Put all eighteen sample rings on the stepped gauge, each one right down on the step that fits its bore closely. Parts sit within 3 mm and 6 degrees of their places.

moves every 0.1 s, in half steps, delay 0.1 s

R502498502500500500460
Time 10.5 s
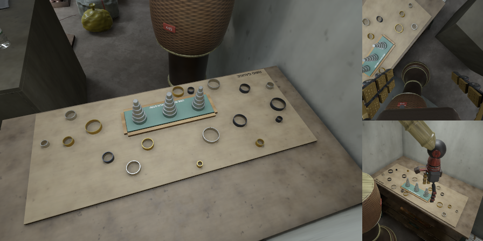C555 R419563405500600501413500550132e482432463

R503508495500500500460
R505524483500500500460
R508548464500496500500
R509570446498488500500
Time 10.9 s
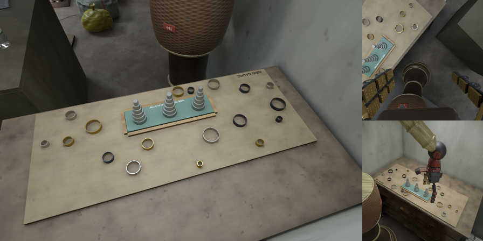C555 R419567403500600501413500550132e480433461

R512584435498478500500
R513588433498472500460
R515586435498470500460
R516586437496468503460
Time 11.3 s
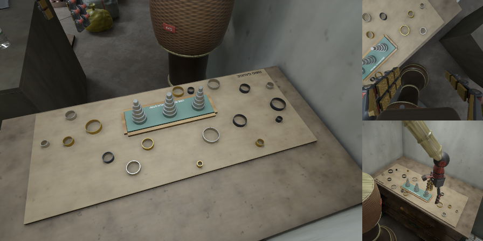C555 R421584389501600502406500535105e473442448

R514586437496468503500
R513586435496468501500
R513586433498468500500
R513586433498468500500
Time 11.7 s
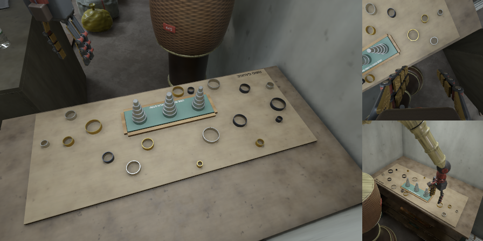C555 R424603375500600501401500514070e468454434

R513588433498468500500
R512586435496468501500
R512586437496468501500
R512586435496468501500
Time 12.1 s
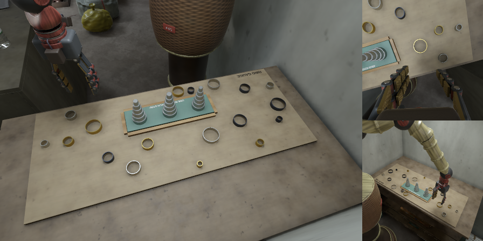C555 R426622362500600501400501491070e464470420

R512582439498470500500
R509576446498476500500
R508560460496484501500
R504544475
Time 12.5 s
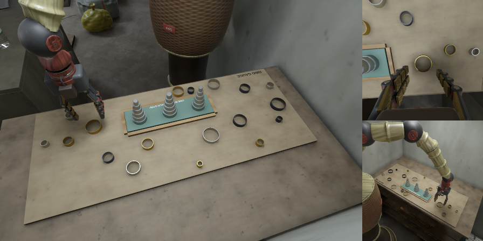C555 R428639349501600501404501472070e463487408

R502522488
hold
hold
hold
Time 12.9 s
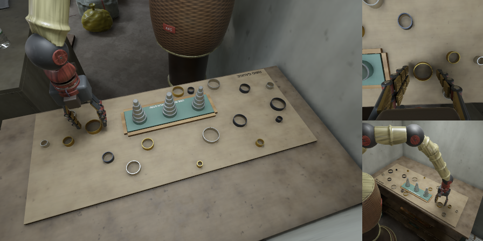C555 R429644346500600500404500471070e463493405

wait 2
R498496502
R499494504
hold
R499494504
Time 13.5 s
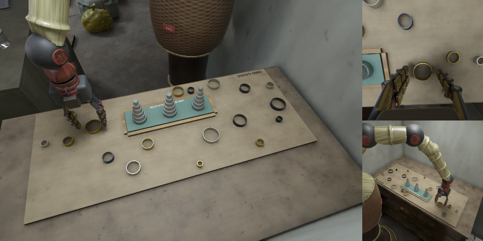C555 R429644346500600500404500471070e462493406

hold
hold
R499512504
R499526504
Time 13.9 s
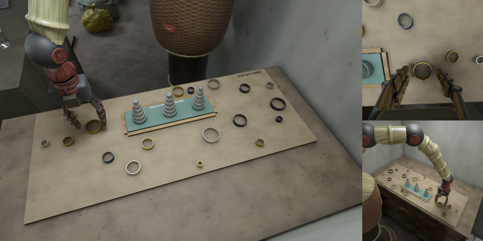C555 R429644347500600500404500471070e462493406

R501530504
R500520502
R501508504
hold
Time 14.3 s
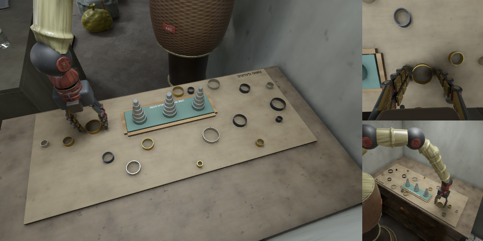C555 R429650347500600500404500471070e462497404

hold
hold
hold
hold
R498498502500500500474
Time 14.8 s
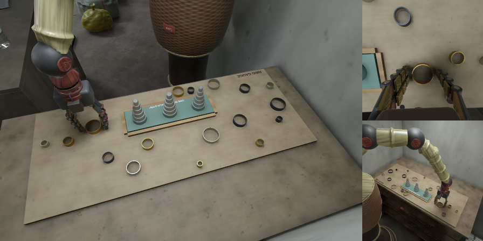C555 R429650347500600500404500471070e462497404

hold
hold
hold
hold
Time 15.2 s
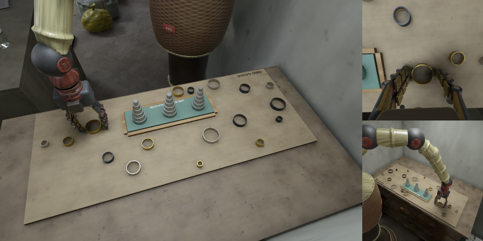C555 R428650347500600500404500471069e461498404

hold
R500496502
hold
hold
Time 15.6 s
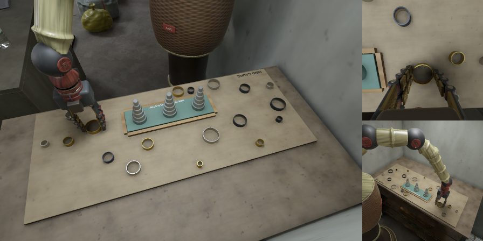C555 R428650347500600500404500471052e461498404

hold
R501484504
R501462504
R507434505
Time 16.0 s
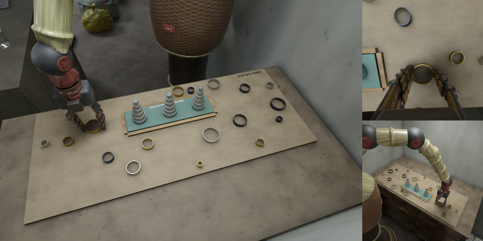C555 R429648347500600500404500471052e462497405

R519408507
R535396513
R551398516
R569414523502500500500
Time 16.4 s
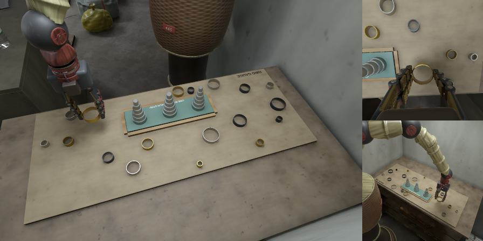C555 R434630348500600499404499471052e466483409

R585430524
R596448529
R604464529
R609476533
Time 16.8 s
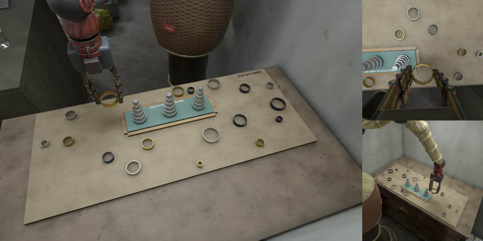C555 R452617353499600500404499471052e478468415

R609484533
R609488535
R609488533
R609488533
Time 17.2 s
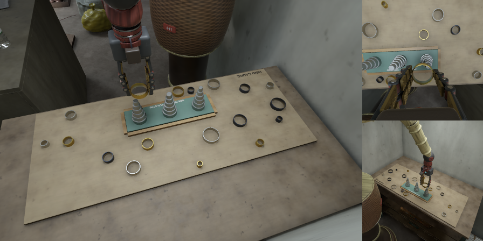C555 R474614359499600500404499471052e490460418

R609488533
R611488532
R611490532
R609496533
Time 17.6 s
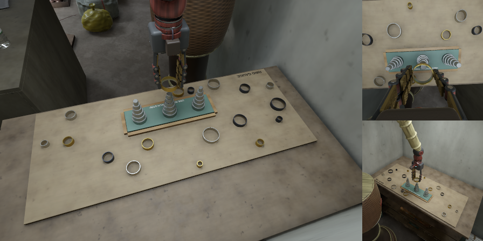C555 R497612365499600500404499471052e503455422

R607506531
R592528527
R566556521
R536576512
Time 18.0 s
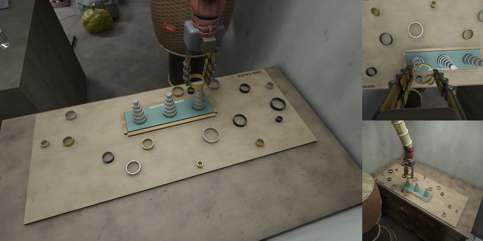C555 R518616370499600500404499471052e515454423

R513586506
R503578504
R499556504
R498530502
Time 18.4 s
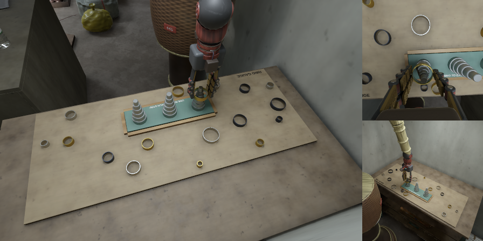C555 R521633371500600501404500471052e518466414

R499510506
hold
hold
hold
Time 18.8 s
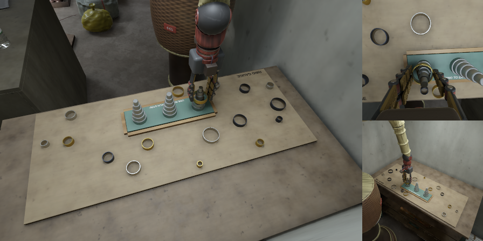C555 R521635371500600500404500471052e518469412

R498514498
R496530499
R494530503
R496516503
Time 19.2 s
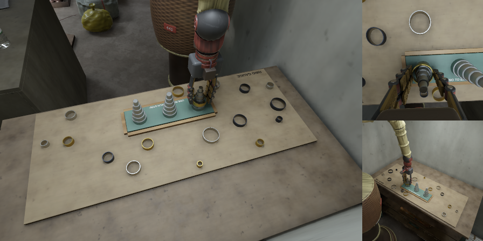C555 R520640371500600501404500471052e518472410

R499506504
R501506504
R500506502
R500508502
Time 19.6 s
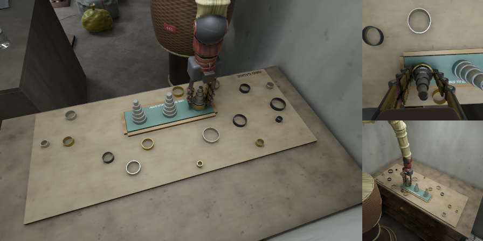C555 R520642371500600500404500471052e518474408

R498510502
R498512502
R498512502
R501508504
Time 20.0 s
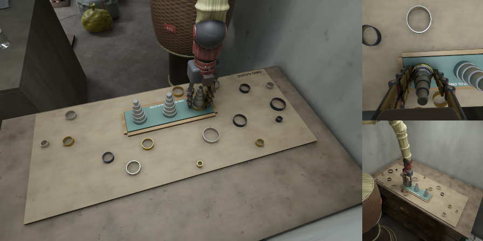C555 R520645371500600500404500471052e518477407

hold
hold
R498498502500500500510
hold
hold
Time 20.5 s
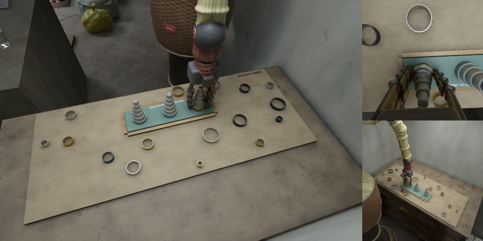C555 R520646371500600500404500471052e518478406

hold
hold
hold
R501490504
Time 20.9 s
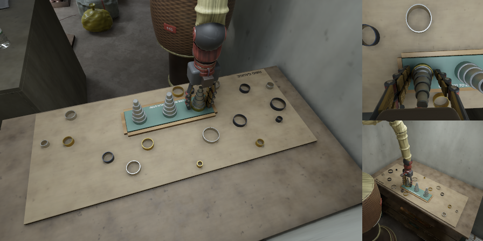C555 R520646371500600500404500471062e518478406

R501478504
R500462502500496500500
R498450502500488500500
R495448505500480500500
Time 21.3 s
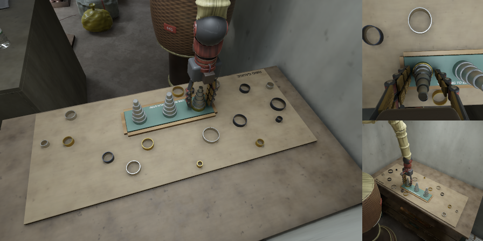C555 R520642371500600500405500469062e518475408

R490456512500472500500
R481474521500468500500
R467494534500468500500
R456512542500468500500
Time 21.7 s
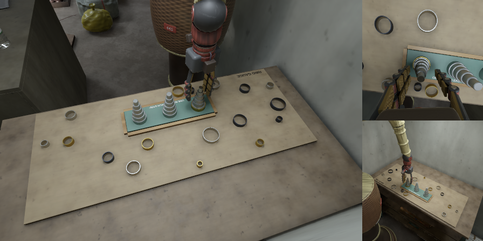C555 R518635374500600500413500450062e516468413

R449520549500466500500
R446524554500466500500
R448522553500468500500
R453522548500470502500
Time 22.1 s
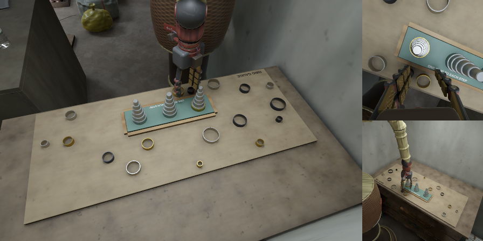C555 R507639384500600500428500431062e509469414

R462518539500476502500
R474518529500484500500
R488516514500492500500
R497512505
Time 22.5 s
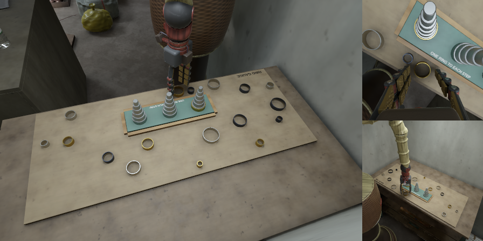C555 R501644391501600500439500421062e503472413

hold
hold
hold
hold
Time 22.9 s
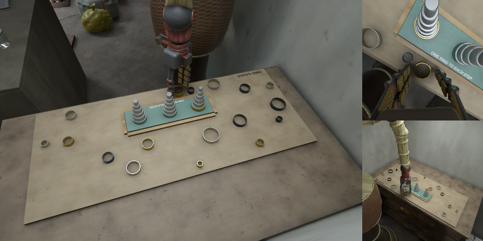C555 R501645391500600500439500420062e503473412

R498498502
R498504502
R501512504
R501518504
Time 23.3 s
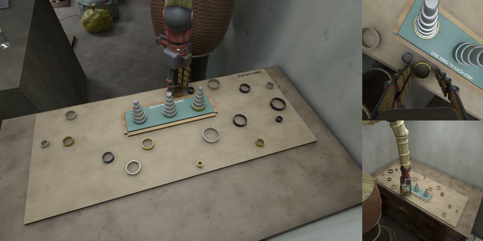C555 R500646391500600500439500420062e503474412

R500516502
R500508502
hold
hold
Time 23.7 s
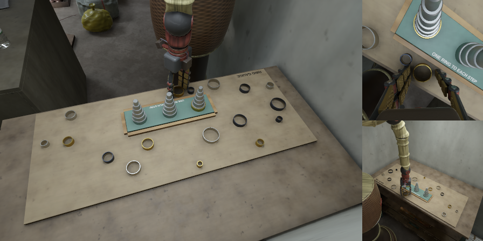C555 R501649391500600500439500420062e503477410

hold
R498498502
R498498502500500500474
hold
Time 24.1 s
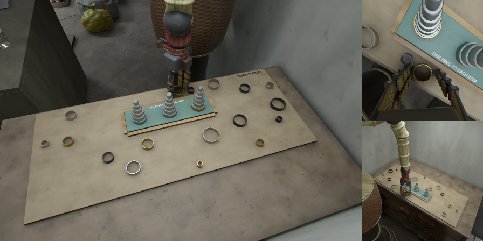C555 R501649391500600500439500420062e503477410

hold
hold
hold
hold
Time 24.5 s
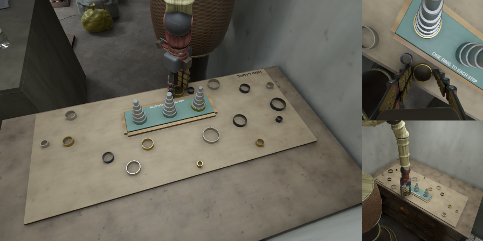C555 R501649391500600500439500420053e503477410

hold
hold
R500494502
R500478502
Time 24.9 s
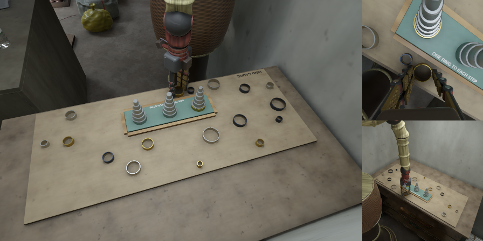C555 R501649391500600500439500420045e503477410

R502456500
R509428492500508500500
R518410485500516500500
R530404473500526500500
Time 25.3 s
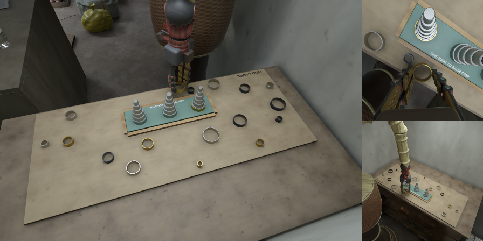C555 R502639389500600500437500423045e504470414

R539408465500530500500
R547416456500532500500
R553426451502534498500
R553444451502534498500
